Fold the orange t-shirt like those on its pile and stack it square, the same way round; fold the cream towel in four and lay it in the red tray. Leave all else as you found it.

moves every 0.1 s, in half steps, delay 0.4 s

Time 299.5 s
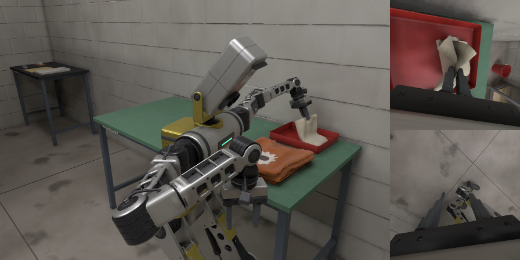C521 R528631411500600500400500490059e467600381 L656643645539590483546464419008e576604613

hold
hold
hold
hold
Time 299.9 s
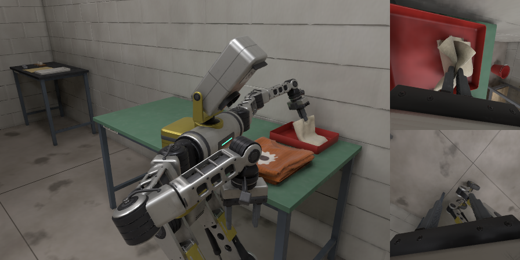C521 R528631411500600500400500490059e467600381 L655645646540590482547463420008e575605614

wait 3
L494506506497498499500
L486510515497496497500
L481512521497496497500
L483512518497496497500
L484514516497496497500
L482514516497496497500
L483512518
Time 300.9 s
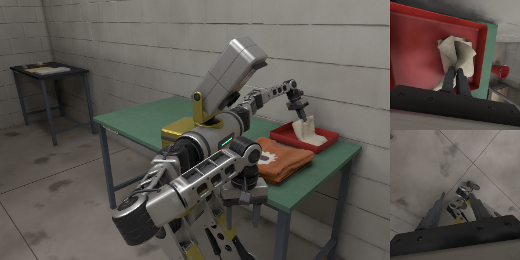C521 R528631411500600500400500490059e467600381 L653646648541590482548462421008e574605614

L483512518497496499500
L483514518
L483514518497496499500
L482514516
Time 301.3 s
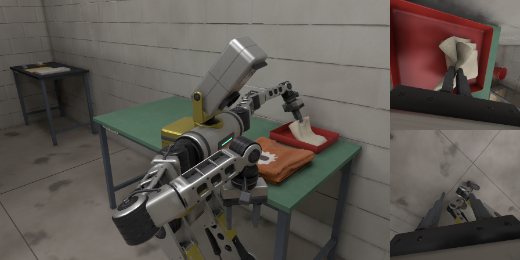C521 R528631411500600500400500490059e467600381 L650649651543588482549460423008e571606616

L482514516497498499500
L482514516497498499500
L484514516497496499500
L484516516497496499500
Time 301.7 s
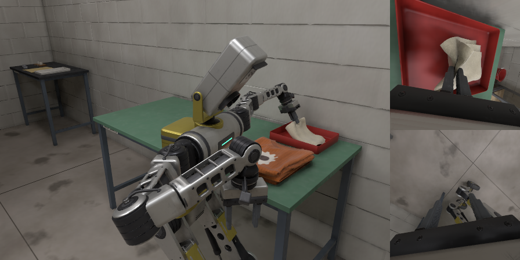C521 R528631411500600500400500490059e467600381 L646652655544588481550458424008e569608616

L484518516497496499500
L485518513497494499500
L485518513
L490512509
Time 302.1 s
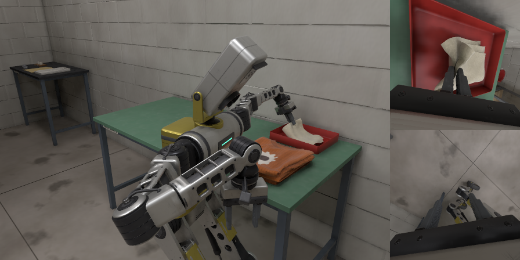C521 R528631411500600500400500490059e467600381 L642655659546587481551457426008e568609616

hold
hold
hold
L500498500500498500500
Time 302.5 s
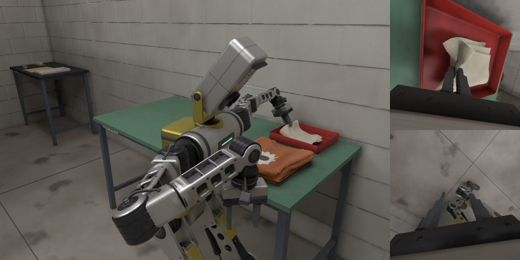C521 R528631411500600500400500490059e467600381 L639659662547586481553456428008e568611616

hold
hold
hold
L499512498
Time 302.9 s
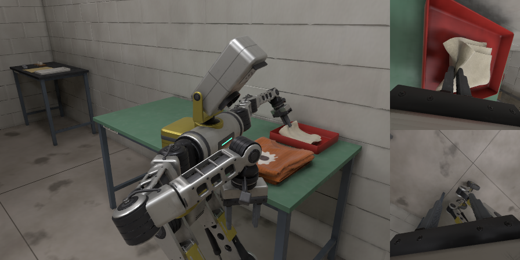C521 R528631411500600500400500490059e467600381 L639659662547586482553456428008e568611616

L499524498501500502500
L499528498501498502500
L499528498501498502500
L500528500503498501500
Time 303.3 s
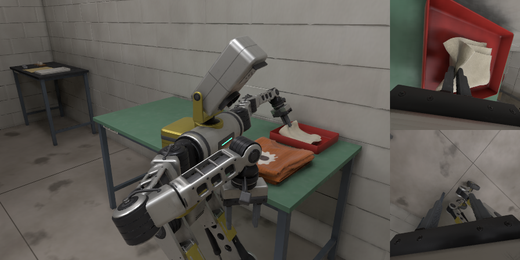C521 R528631411500600500400500490059e467600381 L639659662547587482553456428008e567611616

L502526499503500503500
hold
L500504500
hold
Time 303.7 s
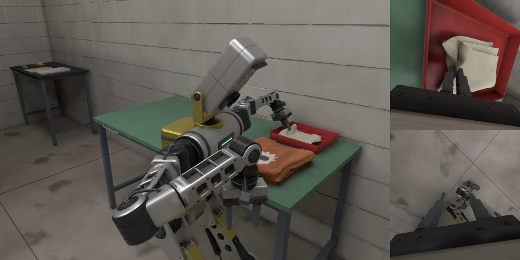C521 R528631411500600500400500490059e467600381 L639665662546587483554458428008e567613616

hold
L500500500500500500511
L501500497
hold
hold
